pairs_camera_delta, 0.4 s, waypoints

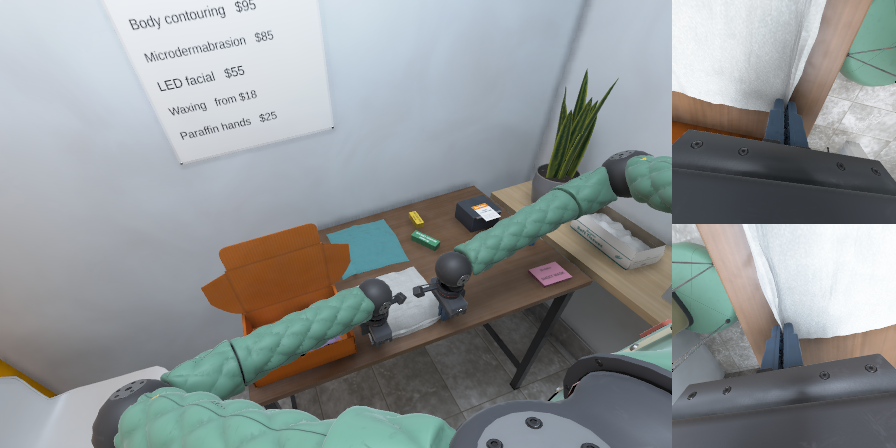R 318 270 942, 11 75 66, -31 -60 74, 2. L 115 331 906, 11 75 66, 31 60 -73, 3. Base. Camera 856, -12 -76 -64

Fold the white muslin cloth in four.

R: position x=-5 y=-40 z=-19 rotation rx=-1.1 ry=+0.8 rz=-0.1 grip=+3 | L: position x=-5 y=-42 z=-17 rotation rx=-1.5 ry=+0.5 rz=+0.5 grip=-3 | base forward=+0 left=+0 turn_left=+0.0
